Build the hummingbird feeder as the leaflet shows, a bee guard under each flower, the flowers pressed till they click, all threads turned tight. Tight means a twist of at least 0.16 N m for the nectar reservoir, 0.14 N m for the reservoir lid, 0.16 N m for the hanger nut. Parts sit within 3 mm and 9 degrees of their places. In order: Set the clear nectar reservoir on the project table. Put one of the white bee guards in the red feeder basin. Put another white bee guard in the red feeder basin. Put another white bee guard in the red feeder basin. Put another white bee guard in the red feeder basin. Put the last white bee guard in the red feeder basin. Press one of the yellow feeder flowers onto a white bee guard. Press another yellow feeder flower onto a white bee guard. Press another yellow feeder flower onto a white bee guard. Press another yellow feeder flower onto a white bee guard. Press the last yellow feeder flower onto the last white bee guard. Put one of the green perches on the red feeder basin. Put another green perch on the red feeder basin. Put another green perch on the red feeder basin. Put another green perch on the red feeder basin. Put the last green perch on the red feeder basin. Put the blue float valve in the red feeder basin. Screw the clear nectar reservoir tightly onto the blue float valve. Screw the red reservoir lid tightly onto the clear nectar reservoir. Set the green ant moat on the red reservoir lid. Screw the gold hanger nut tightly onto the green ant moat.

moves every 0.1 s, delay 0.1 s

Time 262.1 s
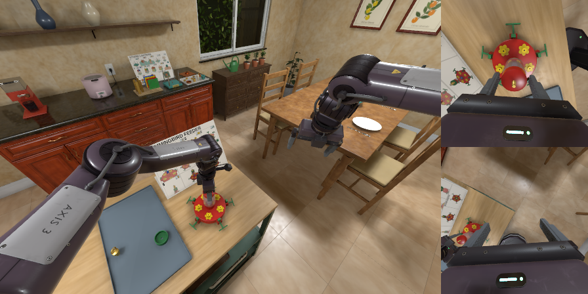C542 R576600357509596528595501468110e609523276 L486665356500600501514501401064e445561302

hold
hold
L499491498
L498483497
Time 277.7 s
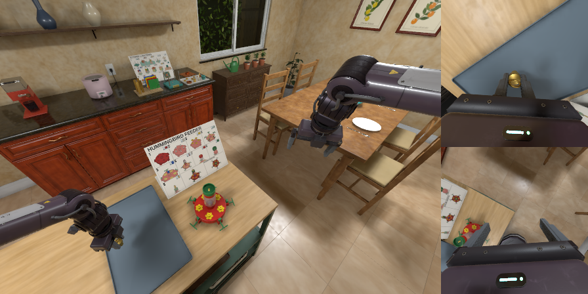C542 R576600358510596528594500467110e610523277 L402679311500600501492499600025e374568255

L559458531499465500500
L561458532500463500500e526499544
L561459532500463500500e532488549
L561459531500463500500e539474552
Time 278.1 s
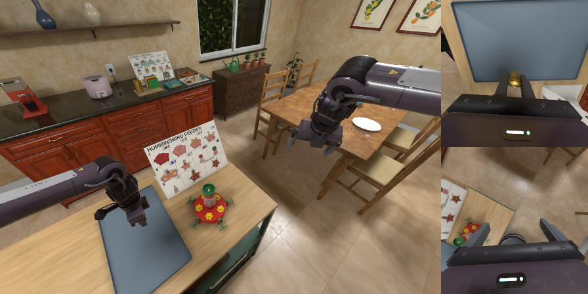C542 R576601358510596528594500467110e609523277 L428660325500600500442500582025e381568269

L560460531500462500500e544464548
L560467531500462500500e552461545
L560476531500463500500e560465539
L559486532500463500500e564478532
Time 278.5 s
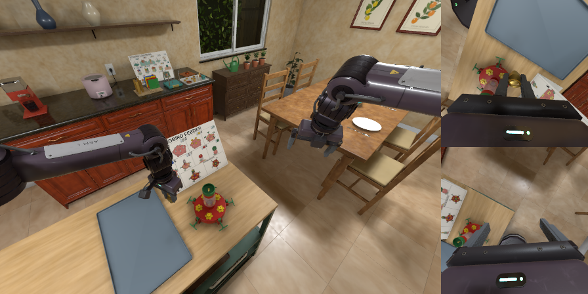C542 R576601357510596528594500467110e609523276 L454645340500600500407500537025e400553290

L558494531501463500500e567499526
L553499527501467500500e561510518
L545503522501472499500e557513511
L531506515501480499500
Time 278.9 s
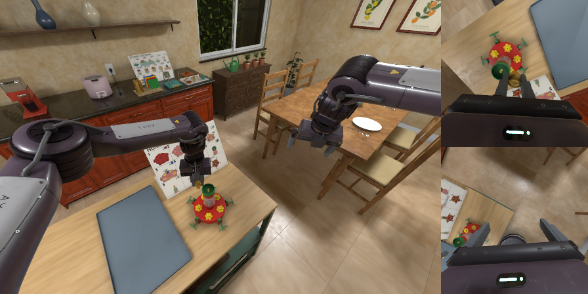C542 R576600357510596528594500467110e609522276 L479642353499600499401499486025e428548301

L518507508501488499500
L506508502
L500505500500499500500
hold
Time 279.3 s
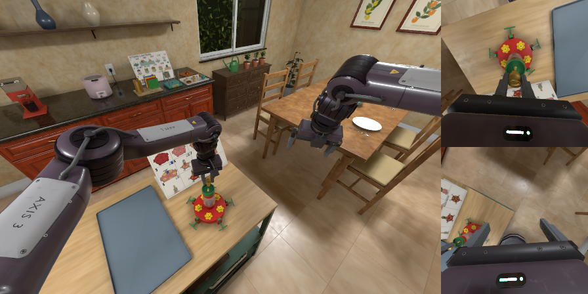C542 R576600357510596528594500467110e609523276 L486646357500600500405500470025e440553303

hold
hold
hold
hold
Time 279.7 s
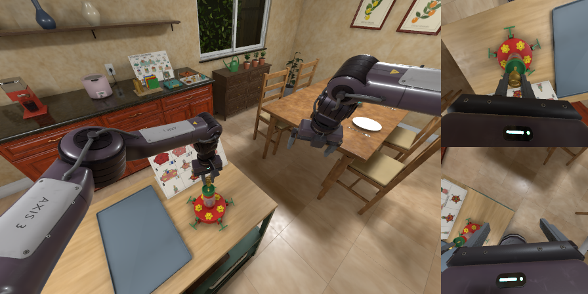C542 R576600357510596528594500467110e609523276 L486646357500600500405499470025e441554303

hold
L497499497
L497499496
L497499497
hold
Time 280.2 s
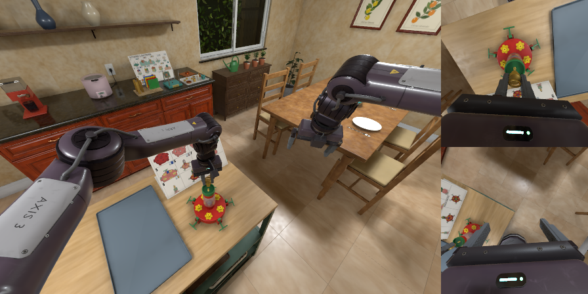C542 R576600357510596528594500467110e609523276 L486646357500600500405499470025e440554303

hold
hold
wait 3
L499501498
L499504498501499499500
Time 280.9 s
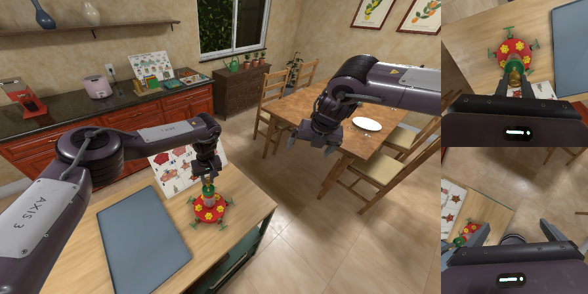C542 R576600357510596528594500467110e609523276 L486646357500600500405499470025e440554303

L499508499
L499511499
L499512498
L499511498
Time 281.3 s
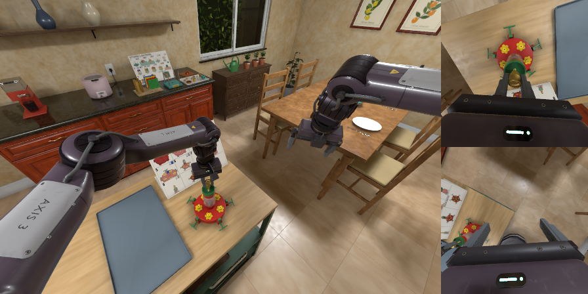C542 R576600357510596528594500467110e609523276 L486651357500600500405500469025e440556303

L499507498
L499504498
hold
L498500498
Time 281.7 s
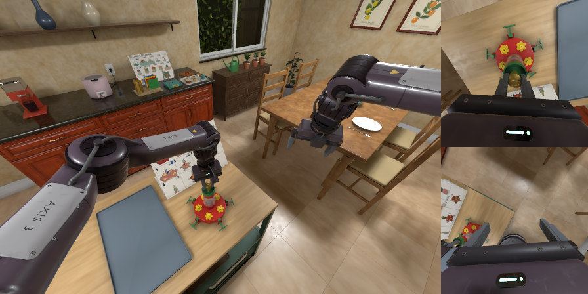C542 R576600357510596528594500467110e609523276 L486654357500600500405500469025e441559302

hold
hold
L499500498
L499501498500500501500
L499501498500501501500
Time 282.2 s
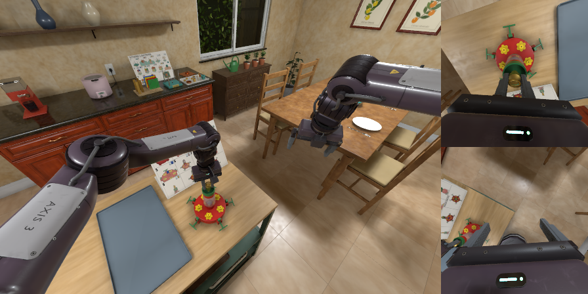C542 R576600357510596528594500467110e609523276 L486655357500600500405500469025e441559302

L499501498500504500500
L499501498500515500500
L499501498500529500500
L499501498500542500500
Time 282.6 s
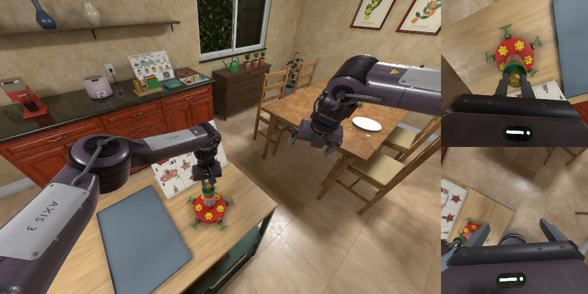C542 R576600357510596528594500467110e609523276 L486655357500600500401500485025e442559303

L500501498500551500500e510489500
L500501498500555500500
L500501497500557500500
L499501497500557500500
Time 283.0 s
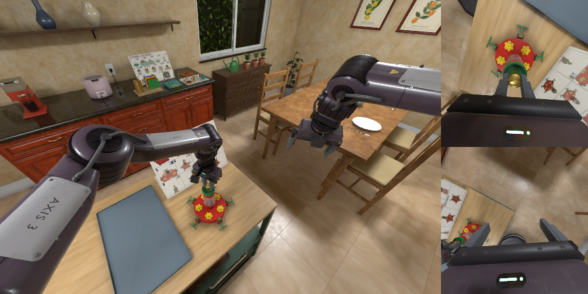C542 R576600357510596528594500467110e609523277 L486655357500600500419500559025e444554303

L499501497500556500500e505499500
L499501497500556500500e504503500
L499501497500556500500e505503499
L499501497500556500500e504506499
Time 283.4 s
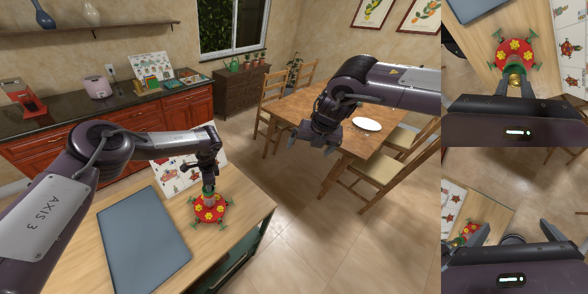C542 R576600357510596528594500467110e609523276 L486655357500600500492500600025e445551303

L499501497500556500500e503505500
L499501497500556500500e504502500
L499501497500556500500e504502500
L498501497500556500500e503502500
